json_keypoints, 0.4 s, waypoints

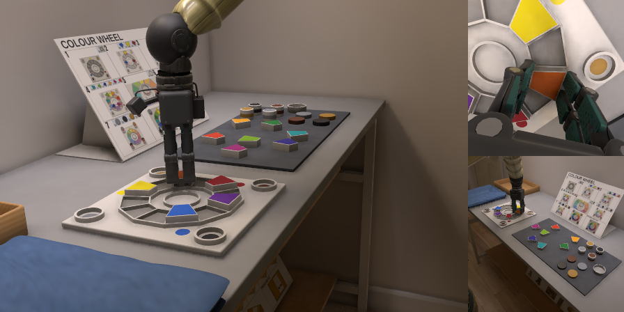R 708 -56 44, 0 0 -100, 62 -79 0, 43. Camera 143 639 343, 52 -80 -30, -85 -53 -3
{"arm": {"points": [707.9, -56.0, 164.2, 688.2, -31.2, 44.2, 727.3, -80.7, 44.1]}}

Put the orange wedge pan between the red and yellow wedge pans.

{"arm": {"points": [707.4, -56.0, 160.7, 690.8, -35.1, 40.7, 723.8, -77.0, 40.6]}}
